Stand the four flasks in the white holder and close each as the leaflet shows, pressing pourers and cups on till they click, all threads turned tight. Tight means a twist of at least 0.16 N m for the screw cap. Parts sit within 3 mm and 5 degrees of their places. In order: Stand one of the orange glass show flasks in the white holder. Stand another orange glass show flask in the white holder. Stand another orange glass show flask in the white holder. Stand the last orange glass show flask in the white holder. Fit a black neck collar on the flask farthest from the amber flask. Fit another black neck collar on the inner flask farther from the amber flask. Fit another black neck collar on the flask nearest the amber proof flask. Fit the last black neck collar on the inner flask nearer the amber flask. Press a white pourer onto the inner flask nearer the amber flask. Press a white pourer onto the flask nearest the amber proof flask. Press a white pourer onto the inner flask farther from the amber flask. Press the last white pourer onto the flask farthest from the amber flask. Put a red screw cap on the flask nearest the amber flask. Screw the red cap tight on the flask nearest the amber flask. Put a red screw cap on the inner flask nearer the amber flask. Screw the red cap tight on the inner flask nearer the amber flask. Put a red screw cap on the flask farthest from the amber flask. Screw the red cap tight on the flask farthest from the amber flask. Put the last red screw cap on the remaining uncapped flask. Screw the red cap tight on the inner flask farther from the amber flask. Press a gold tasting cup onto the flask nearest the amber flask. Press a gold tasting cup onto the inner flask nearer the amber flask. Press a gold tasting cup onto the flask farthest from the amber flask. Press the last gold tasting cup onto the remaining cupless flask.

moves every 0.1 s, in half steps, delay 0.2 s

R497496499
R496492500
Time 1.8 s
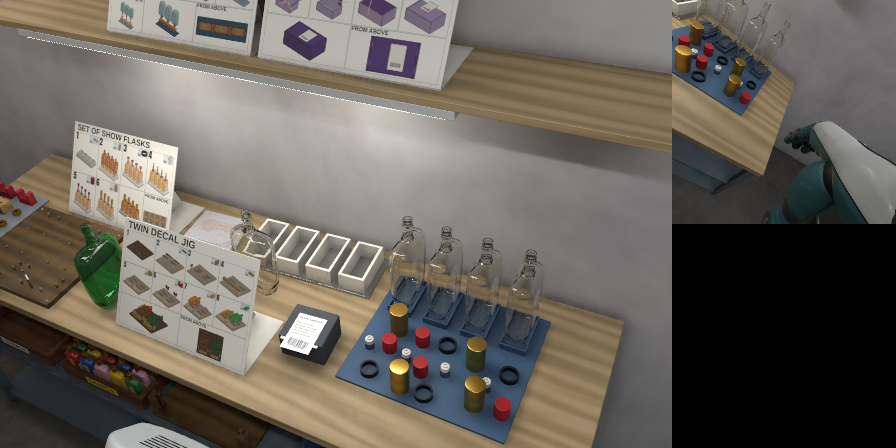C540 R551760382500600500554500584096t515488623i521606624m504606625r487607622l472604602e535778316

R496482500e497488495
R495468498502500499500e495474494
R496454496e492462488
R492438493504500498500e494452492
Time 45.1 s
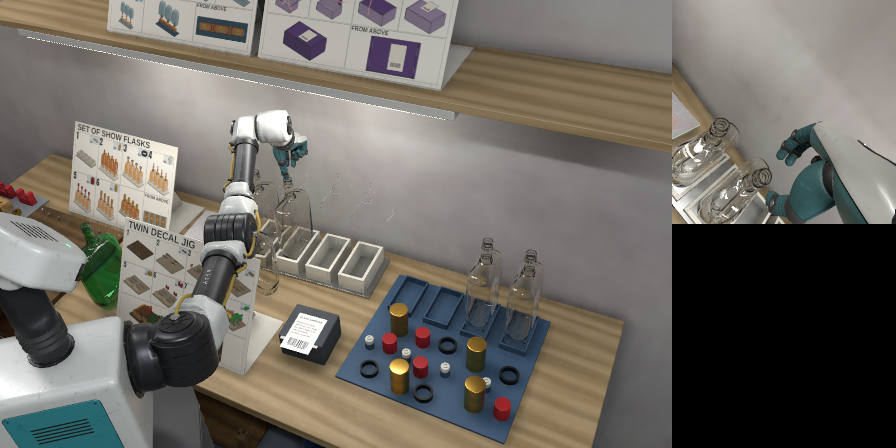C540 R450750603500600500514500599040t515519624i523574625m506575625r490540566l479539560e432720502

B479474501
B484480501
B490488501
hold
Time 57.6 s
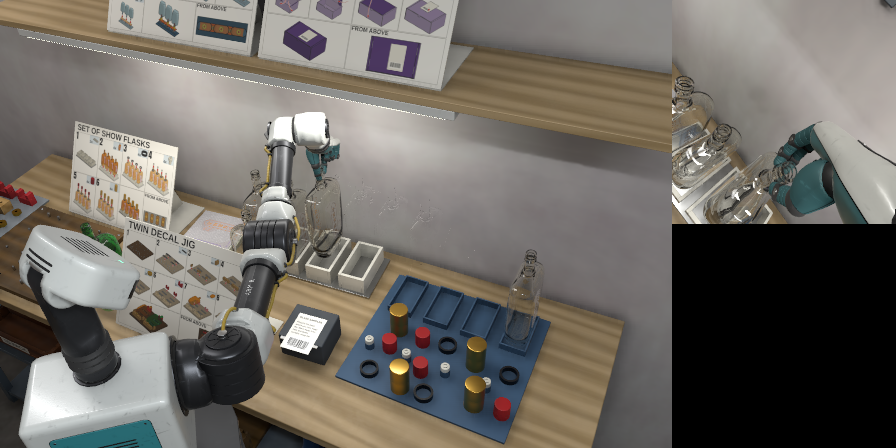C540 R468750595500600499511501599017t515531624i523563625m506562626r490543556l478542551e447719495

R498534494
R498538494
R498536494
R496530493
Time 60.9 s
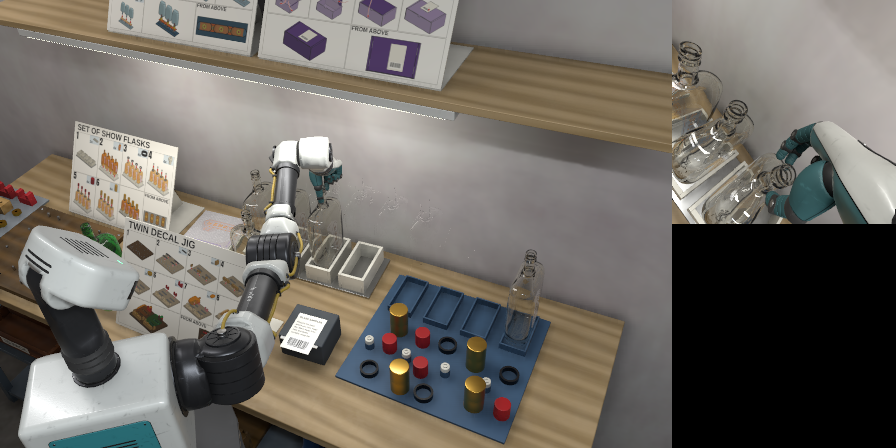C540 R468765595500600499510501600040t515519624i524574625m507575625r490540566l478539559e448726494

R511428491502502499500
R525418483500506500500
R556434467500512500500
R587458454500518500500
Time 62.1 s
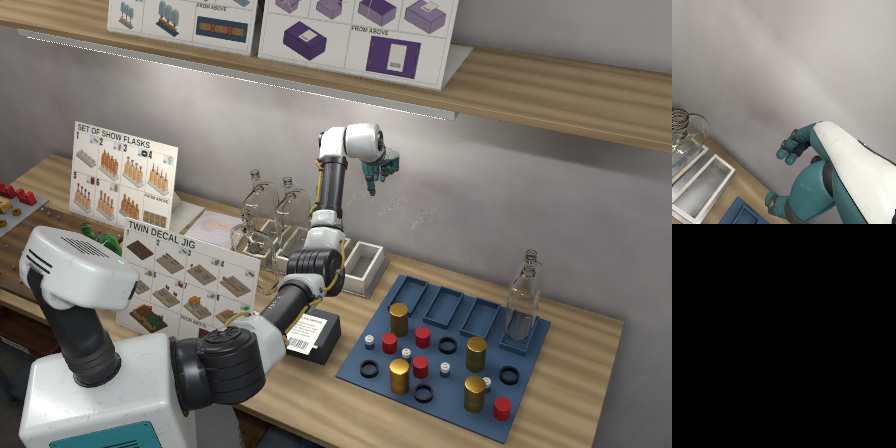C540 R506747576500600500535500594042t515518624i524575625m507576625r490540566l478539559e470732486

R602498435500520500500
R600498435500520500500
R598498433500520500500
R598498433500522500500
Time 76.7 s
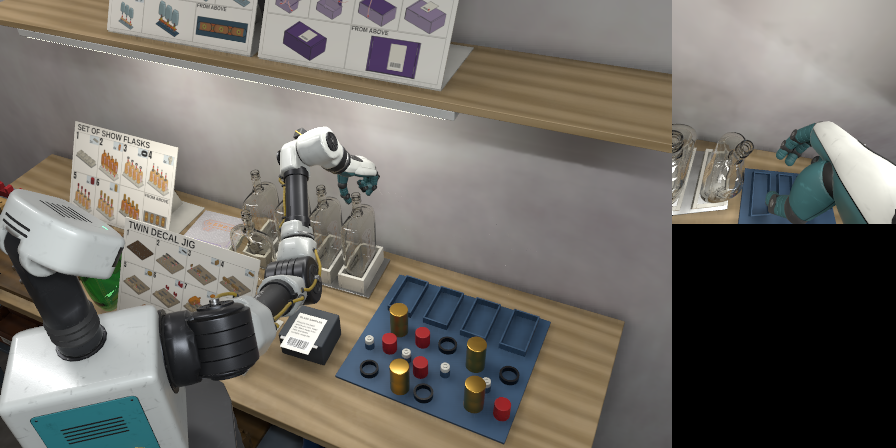C540 R492747569500600500580500561042t515518624i524576625m507575625r490540566l479539559e458733482

R546548458500478500500t500496500
R558564445500470500500
R565572438500466500500
R566572435500464500500
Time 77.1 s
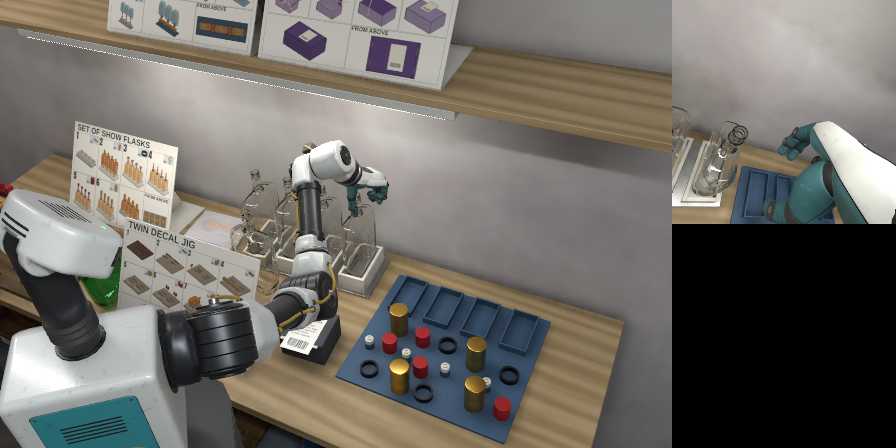C540 R498755563500600500572500569057t515511624i524582625m507583625r490540566l479539559e465738476

R564572434501464502500
R563572432501464502500
R563572432501464502500
R563572432500464500500
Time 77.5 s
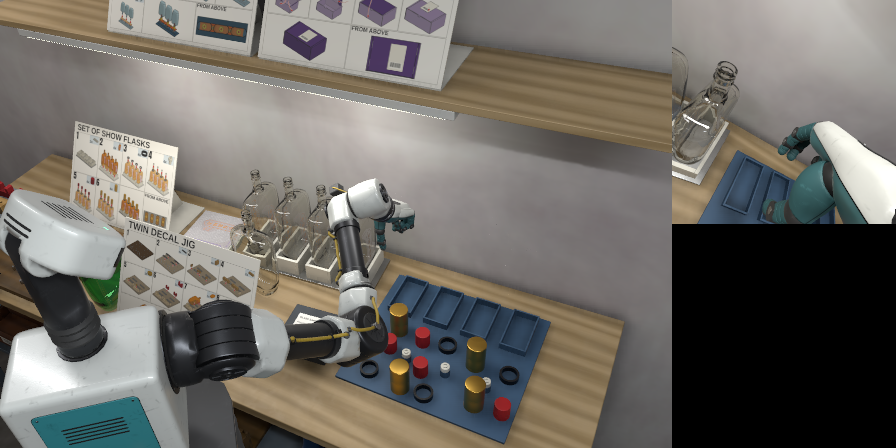C540 R512771551500600500553500585057t515511624i524582625m507583625r490540566l479539559e487743455

R562570431500466500500
R562570428501468502500
R559568425501470502500
R559566422500472500500
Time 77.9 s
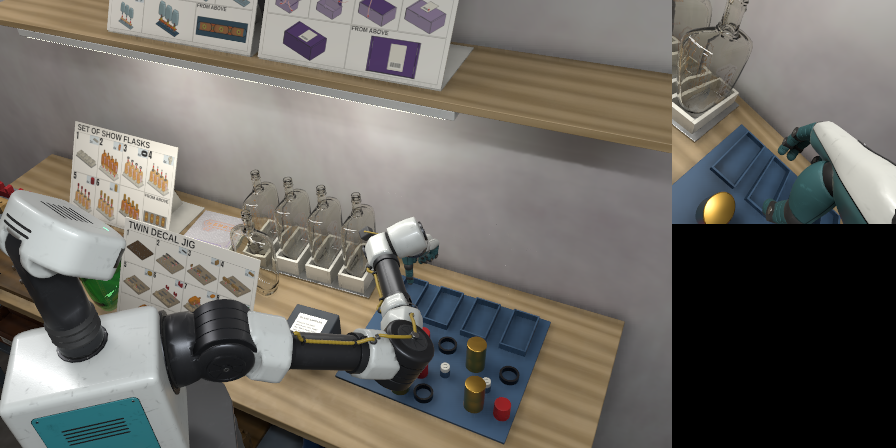C540 R525786537500600499531500595057t515511624i524582625m507583625r490540566l479539559e506734435

R555562420500474500500
R550556423500478500500
R535540440500484500500
R521524460500490500500
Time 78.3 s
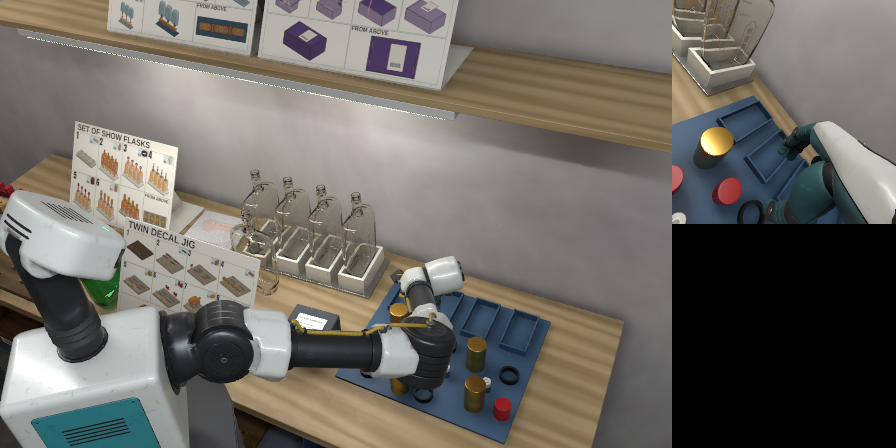C540 R537800522500600500511500599057t515511624i524582625m507583625r490540566l479539559e515721426

R507510478
R501504486500498500500
hold
hold
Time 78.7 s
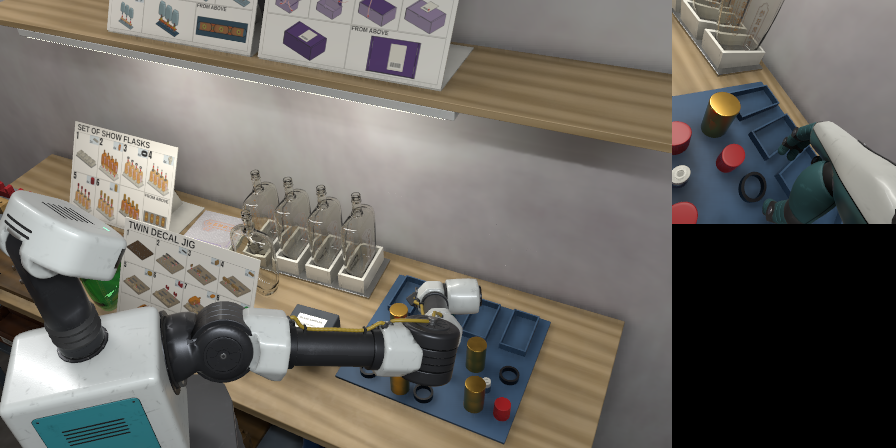C540 R541805515500600500505500600057t515511624i524582625m507583625r490540566l479539559e516717424

R496496498
hold
hold
hold
hold
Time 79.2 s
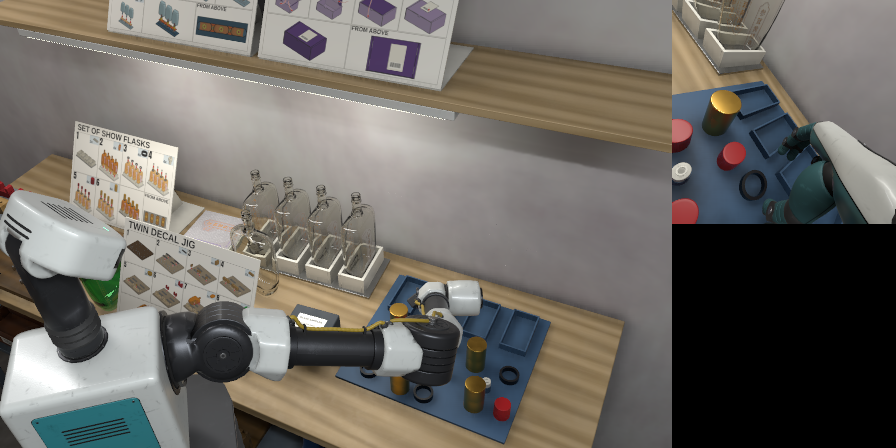C540 R542806514500600500505500600057t515511624i524582625m507583625r490540566l479539559e517717424

R493494501
hold
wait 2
R497510500
R497528500
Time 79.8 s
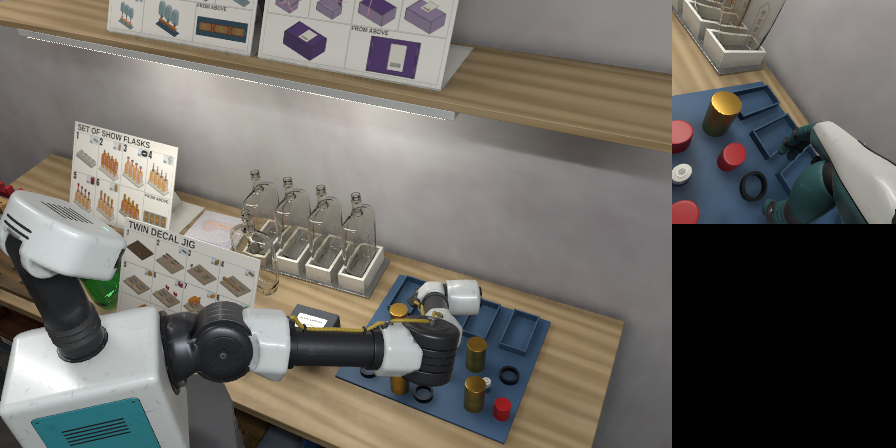C540 R541806515500600500505500600057t515511624i524582625m507583625r490540566l479539559e517717424

R496550498
R496562498
R494564500
R494558500
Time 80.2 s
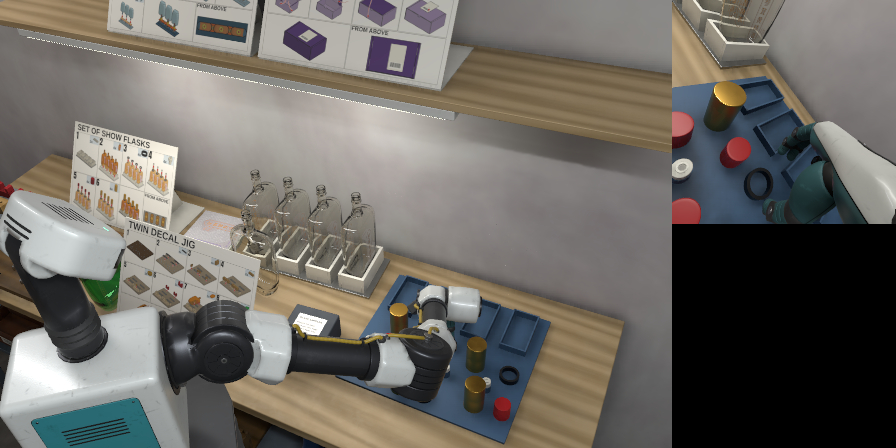C540 R542813515500600500505500600057t515511624i524582625m507583625r490540566l479539559e513726424

R497542500
R496530498
R496512498
hold
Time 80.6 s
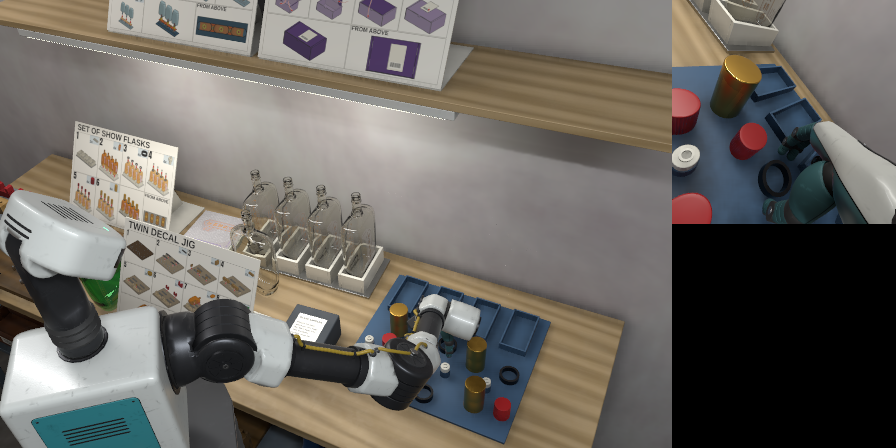C540 R541825515499600500505500600057t515511624i524582625m507583625r490540566l479539559e505738429

hold
R497498500t500506500i500495500m500495500
hold
Rt500506500i500495500
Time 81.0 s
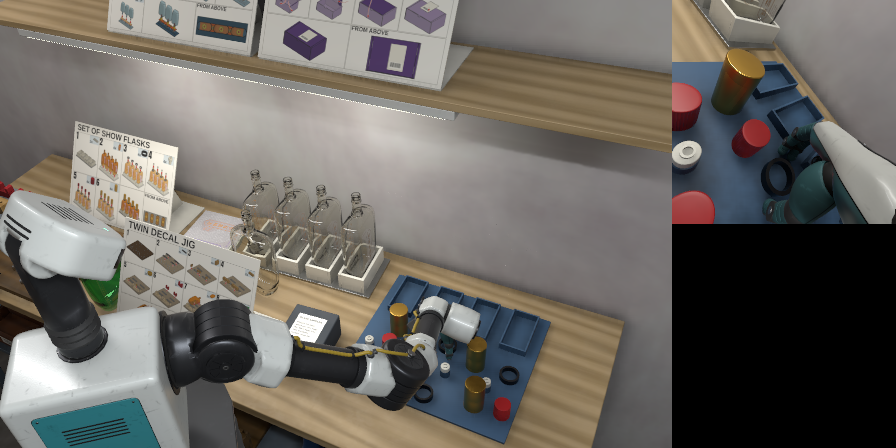C540 R541826515500600500505500600056t515511624i524582625m506583625r490540566l479539559e503740430

R496496498t500504500i500495500m500496500
Rt500504500i500495500m500496500
Ri500495500m500496500
Rt500499500i500495500m500496500
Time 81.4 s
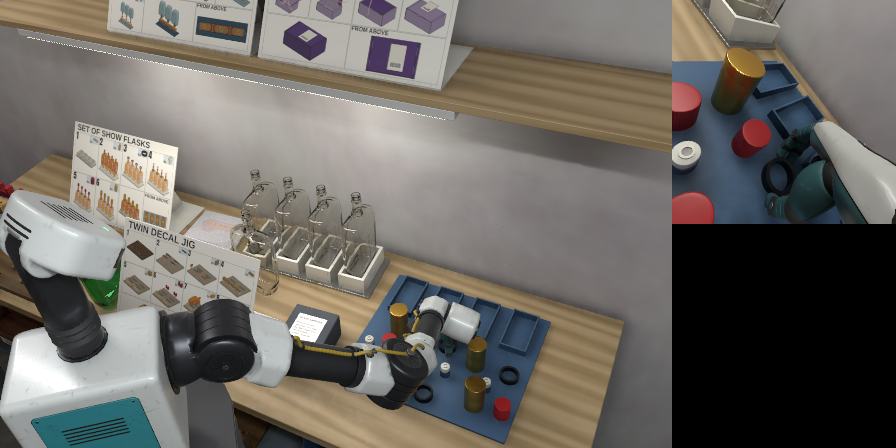C540 R541826515500600500505500600043t515518624i524576625m506576625r490540566l479539559e503740430

R496494498t500503500i500498500m500499500
R497478500t501510498i499496499m500497499r500501498l500500499
R496456501t501518497i499494499m500495499r500500497l500500497
R491434513t501518496i499493498m500493498
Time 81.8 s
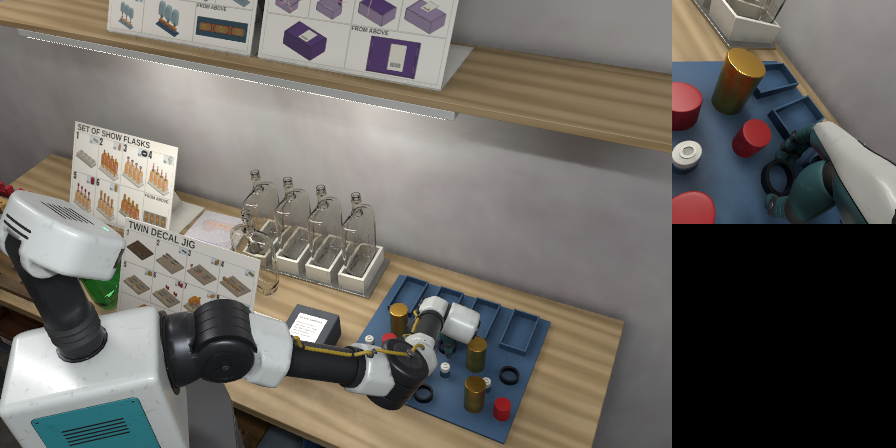C540 R541826515500600500505500600041t515517624i524573626m506574625r490540566l479539559e503740430

R482420529t501518497i499490498m500491498r500500497
R475414551r500500497l501501498
R468416567l501501498
R463418580500502500500r500500497l501501498
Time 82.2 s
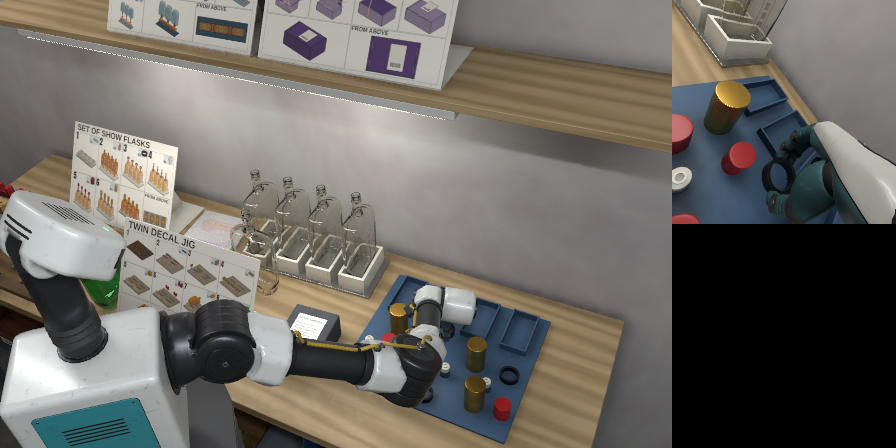C540 R540813519500600500505500600038t515520624i524573625m506574625r491540562l479539556e509733427

R460422579l500500498
R458424576500504500500r500500497l500500498
R458422576500504500500
R456422575500504500500r499501498l500501498
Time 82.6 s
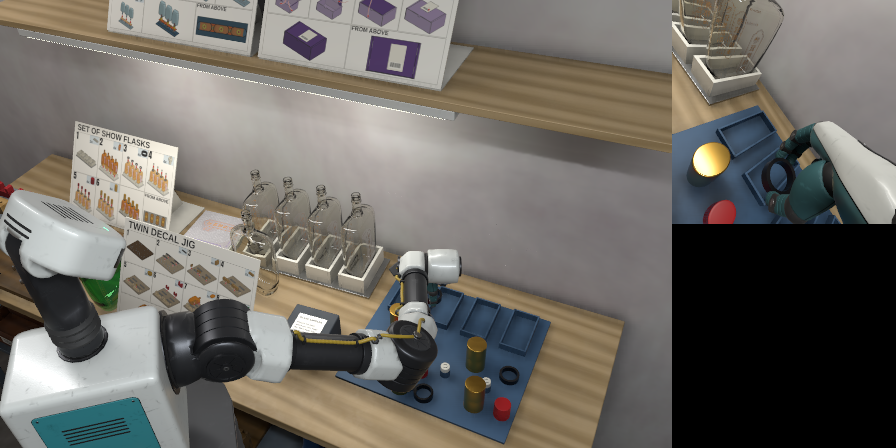C540 R533798534500600500506500600038t515520624i524572625m506574625r491540559l479540553e507733434

R455422573500504500500
R452422573500506500500
R451422572502506499500r500502499l500501499
R450422570502506499500
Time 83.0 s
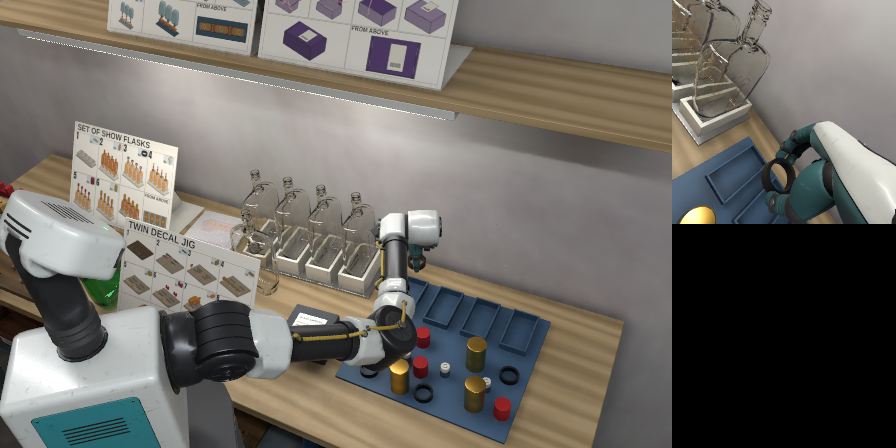C540 R524783549499600500509500600038t515520624i524572625m506574625r490541557l479541551e499736447

R448422569500506500500
R447422567499506498500
R443422565500506497500
R439424564500506497500
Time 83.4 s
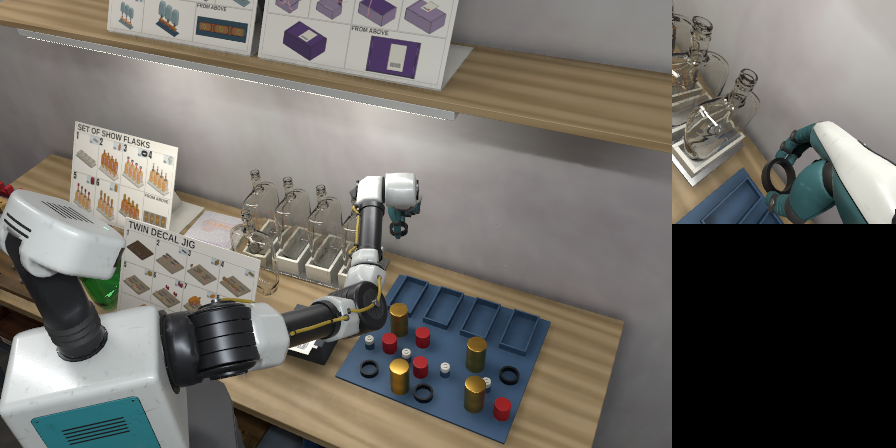C540 R514768564499600500513500599038t515520624i524572625m506574625r490542556l478542551e487735464

R436426561
R433432558500504500500
R432440553
R446456539
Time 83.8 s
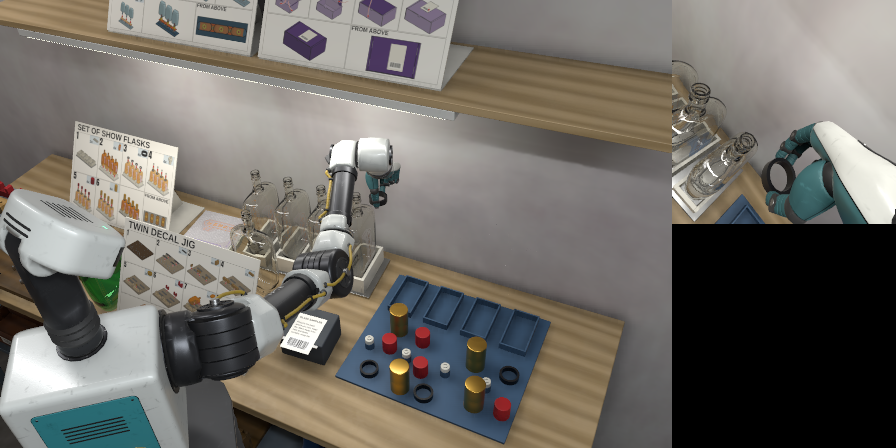C540 R502754577500600499517501599038t515520624i524572625m506574625r490542556l478542551e473726480

R464470523502500499500
R481482509
R489490502
R496494498
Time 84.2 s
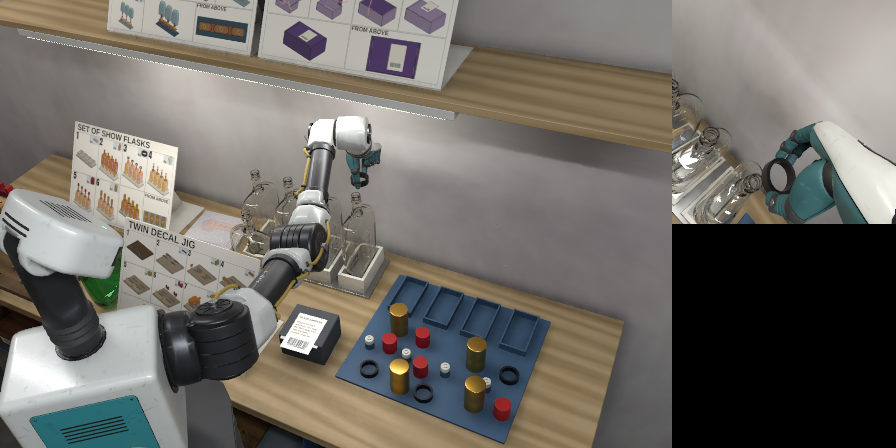C540 R493746585500600500518500598038t515520624i524572625m506574625r490542556l478542551e463716488

hold
hold
hold
hold
hold
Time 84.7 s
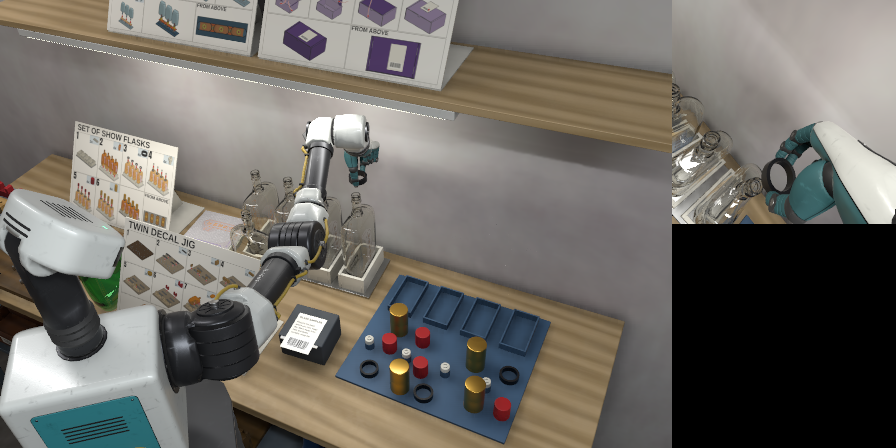C540 R492746586500600500518500598038t515520624i524572625m506574625r490542556l478542551e461715489

R499496493
hold
hold
hold
R491512489
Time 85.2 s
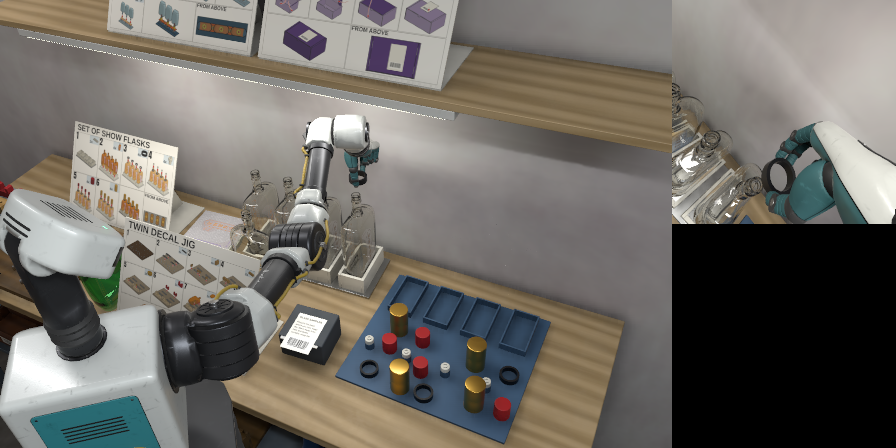C540 R492746586500600500518500598038t515520624i524572625m506574625r490542556l478542551e462715488

R483530486
R484546487
R492552491
R498552494
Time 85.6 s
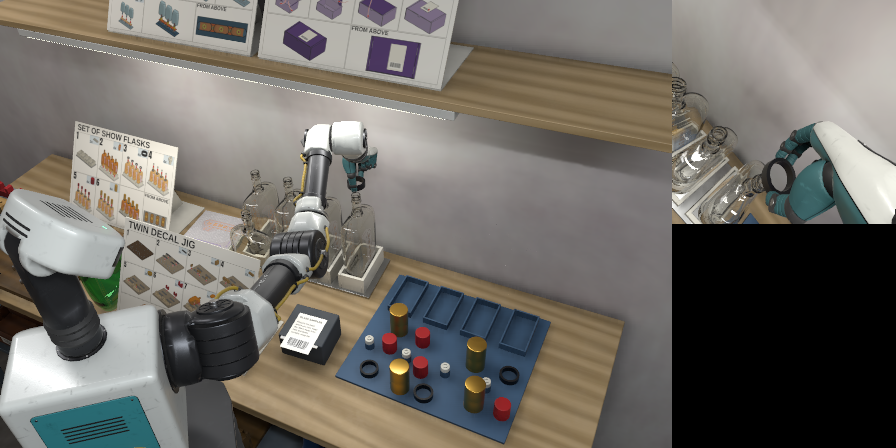C540 R490752584500600500518500598038t515520624i524572625m506574625r490542556l478542551e462721486

R497552497
R497542497
R496540495
R497534497
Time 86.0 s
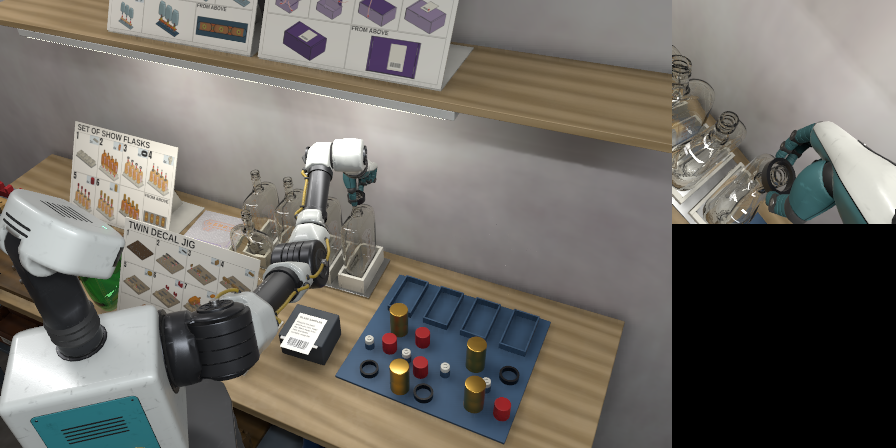C540 R490761584500600500518500598038t515520624i524572625m506574625r490542556l478542551e462724485

R497530497
R499524496
R498522494
R499520496
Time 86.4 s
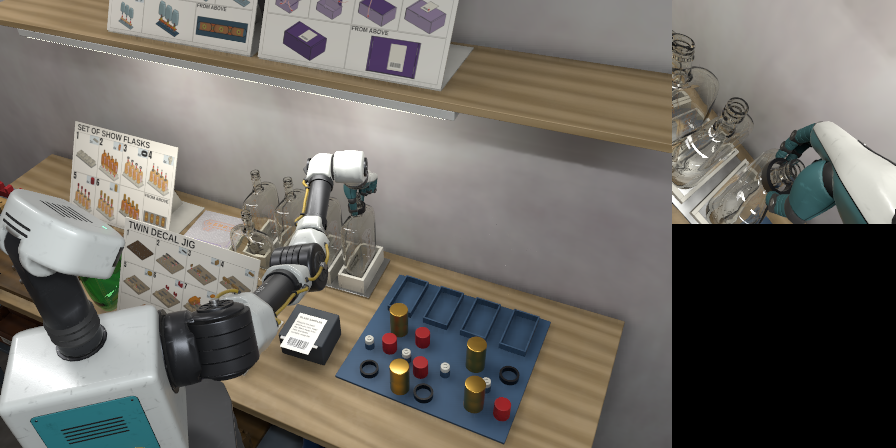C540 R490769584500600500518500598038t515520624i524572625m506574625r490542556l478542551e461726484

R497516497
R497506497
Rt503518496
hold
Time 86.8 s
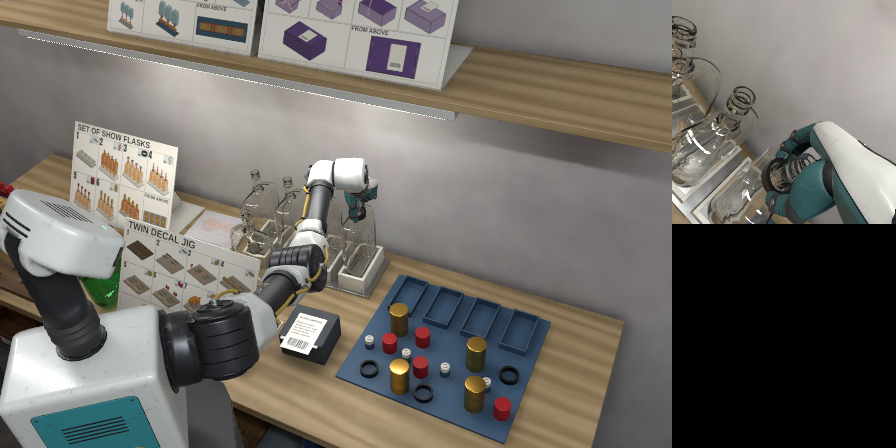C540 R490773584500600500518500598038t515520624i524572625m506574625r490542556l478542551e461726484

hold
Rt501509499i499496500m500496499
Rt499500500i500499500m500500501
Rt499498500i500502500m500502500
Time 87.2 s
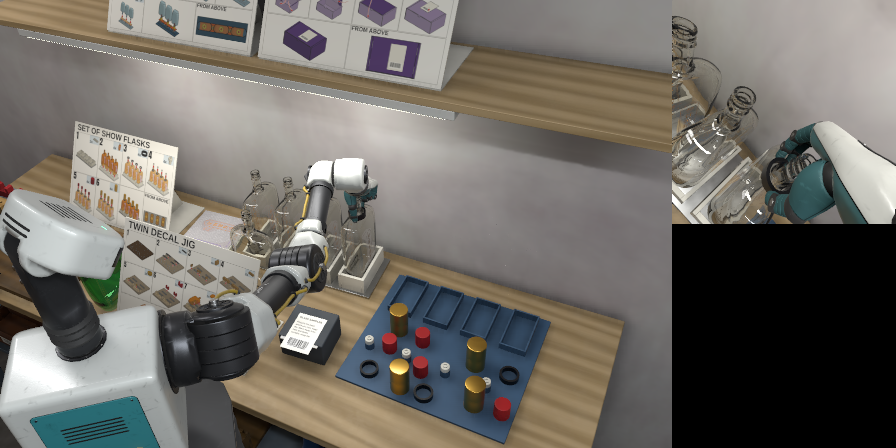C540 R490773584500600500518500598038t516520624i524572625m506574625r490542556l478542551e460726484

Rt499496500i500504500m500504500
Rt500492500i500510500m500509500r500499502l500499501
Rt500492500m500510500r500497503l501497503
R499496496t500495500i500505500m500509500r500498506l500499504
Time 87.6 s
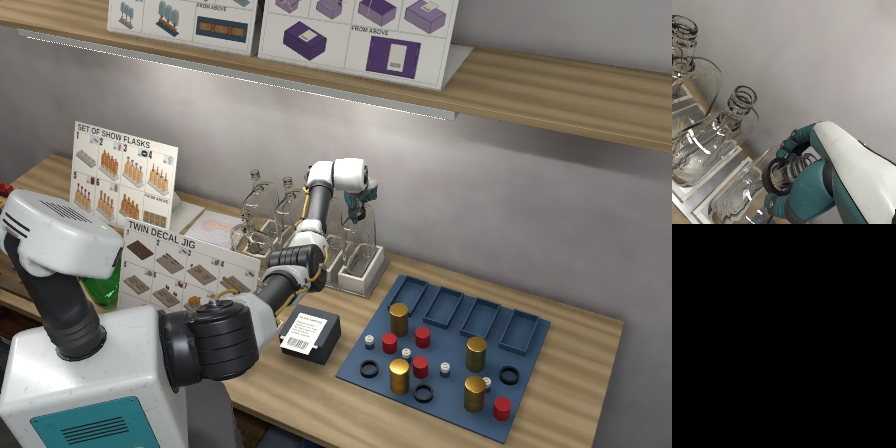C540 R490773584500600500518500598045t515516625i524576626m506577625r490542556l478542551e460726484

Rt500499500m500502500l500499503
Rm500498500r500500503l500499506
Rr500500502
Rr500500502
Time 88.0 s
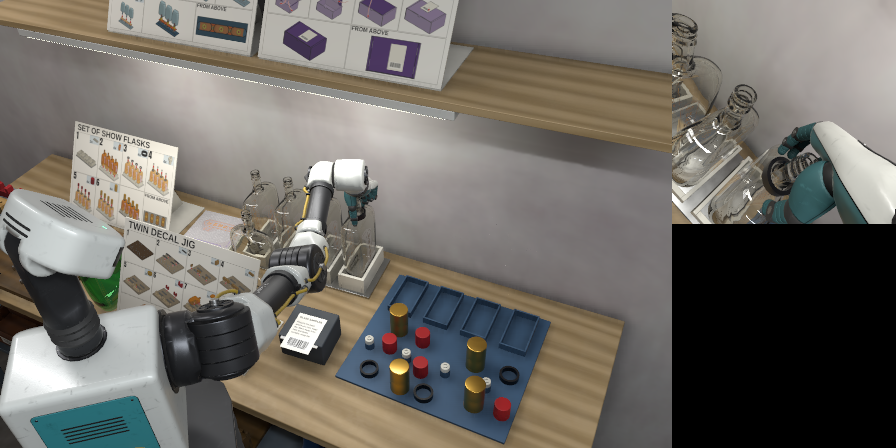C540 R490774584500600500518500598059t515510625i524583626m506585625r490540562l478540555e460727484

Rr500500502
Rr500500502
R498492494r500500502
R498476494
R499458496
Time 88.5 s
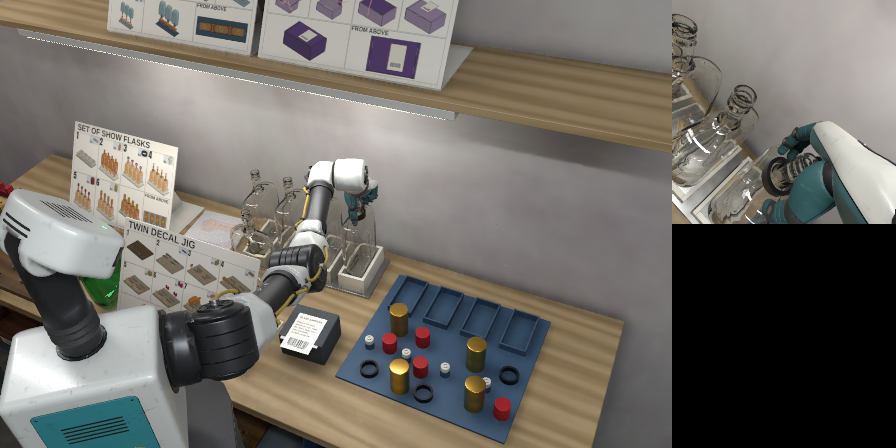C540 R490774584500600500518500598057t515511625i524583626m506583625r490540565l478539559e460726484

R497438497
R499424496
R505414488500504500500
R517416477500508500500
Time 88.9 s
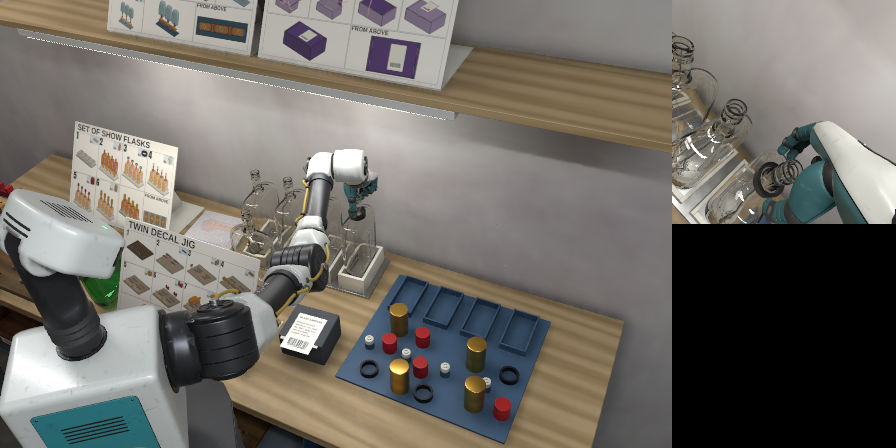C540 R490765584500600500518500598057t515511625i524583626m506583625r490540566l478539559e461726484

R542454453500520500500
R566500432500530500500
R578532419498534501500
R578540419498534501500
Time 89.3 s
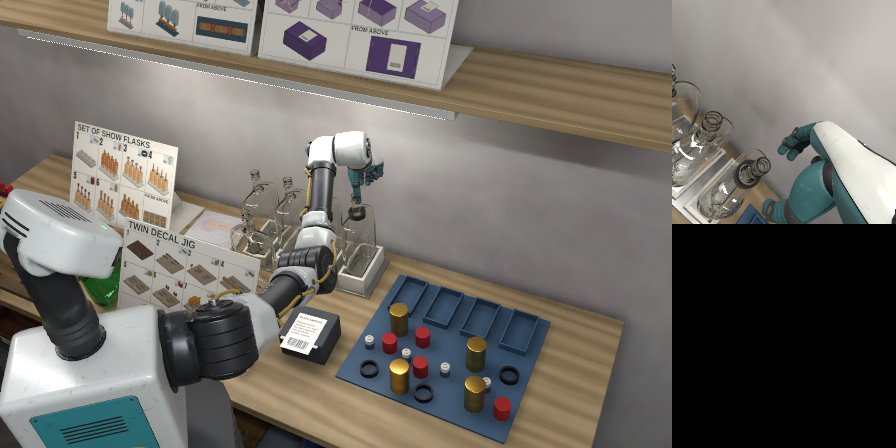C540 R496753578500600500527500596057t515511625i524583626m506583625r490540566l478539559e465726483

R574544420500534500500
R571546420500534500500
R571544420500534500500
R572546419500534500500
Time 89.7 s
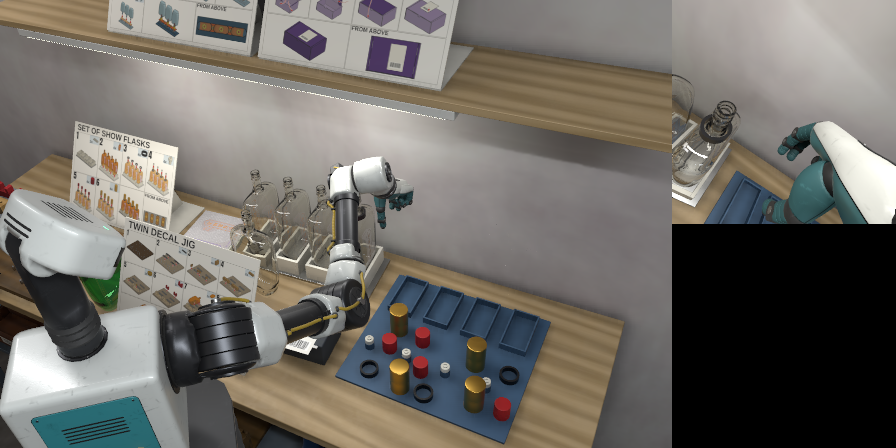C540 R512762563500600500549500587057t515511625i524583626m506583625r490540566l478539559e479737468

R570548419500532500500
R570548419500532500500
R570546419498532501500
R571546420500532500500
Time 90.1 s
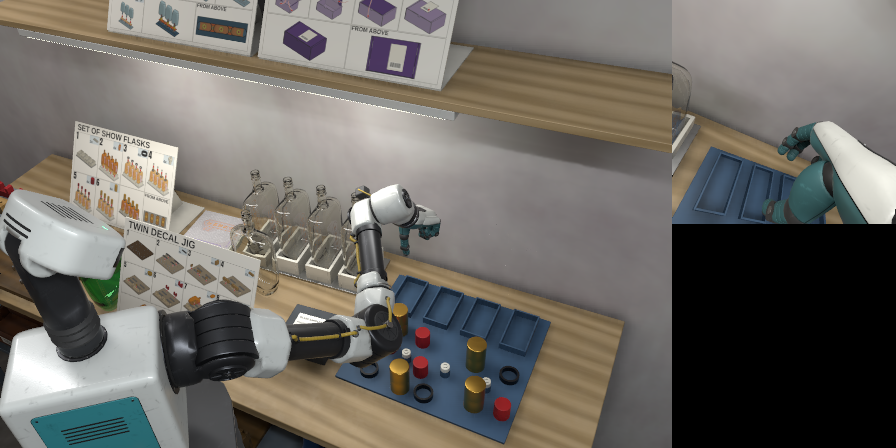C540 R527773547500600500568500573057t515511625i524583626m506583625r490540566l478539559e493740452

R568546420500532500500
R567548418500532500500
R568546417500532500500
R567546418499530498500
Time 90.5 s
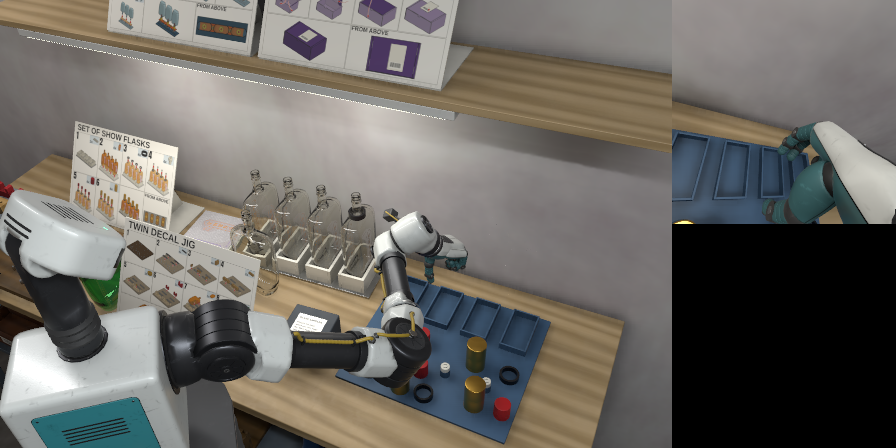C540 R541783531500600500583500556057t515511625i524583626m506583625r490540566l478539559e505734437

R567544415497530500500
R567544415498532501500
R564542415500532500500
R561542415500530500500
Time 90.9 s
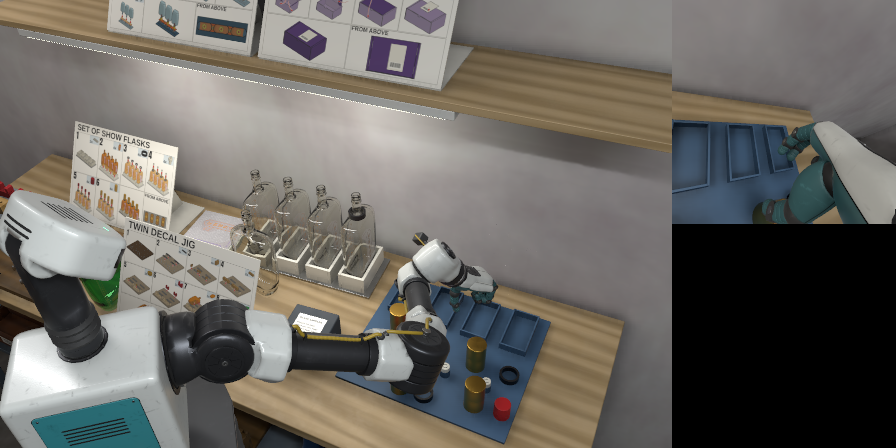C540 R556793514500600500593500538057t515511625i524583626m506583625r490540566l478539559e512726428

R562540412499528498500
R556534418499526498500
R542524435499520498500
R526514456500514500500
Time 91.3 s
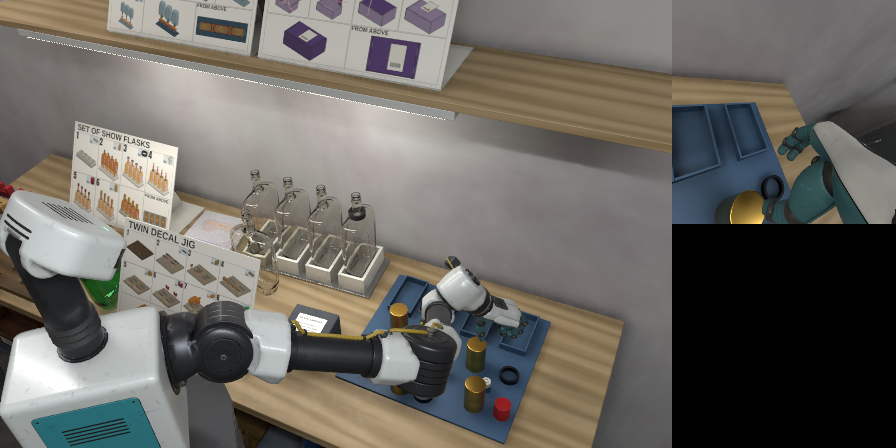C540 R569802498500600500598500518057t515511625i524583626m506583625r490540566l478539559e515722423

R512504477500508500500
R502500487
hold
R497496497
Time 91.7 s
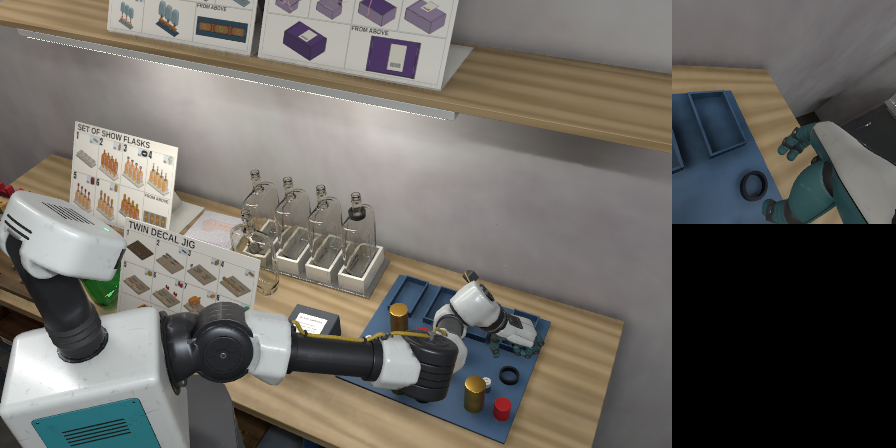C540 R574806490499600500600501509057t515511625i524583626m506583625r490540566l478539559e515722421

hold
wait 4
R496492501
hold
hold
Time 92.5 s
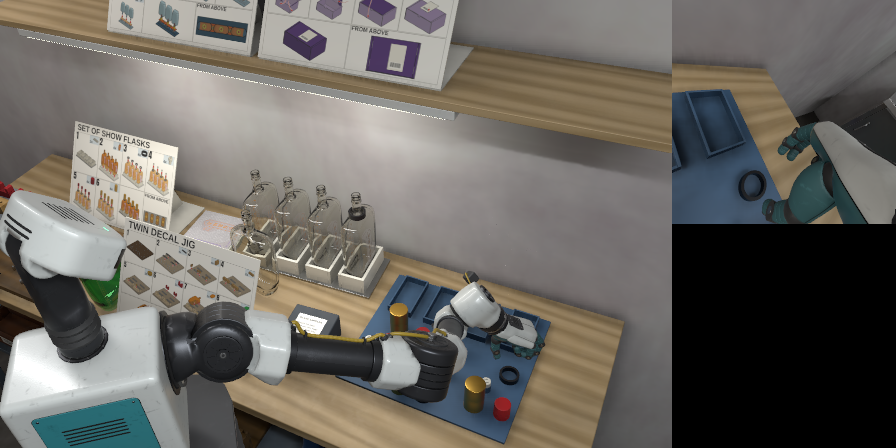C540 R575806490500600500600500509057t515511625i524583626m506583625r490540566l478539559e515723421

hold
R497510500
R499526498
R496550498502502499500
